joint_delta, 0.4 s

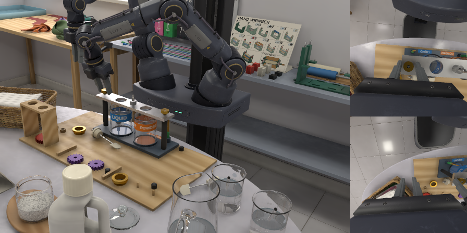R joints 5 -2 -11 114 -22 65 -7, 326 -352 971, 0 0 -100, 0 100 0, 19. L joints -37 60 10 69 -9 80 51, 379 -146 904, -34 1 -94, 1 100 0, 37. Torso joints 461. Base. Camera 1292 822 1385, -75 -52 -41, -59 81 5

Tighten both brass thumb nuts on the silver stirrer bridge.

R472511522518494487307503 L509382467597530459609500 B500500500
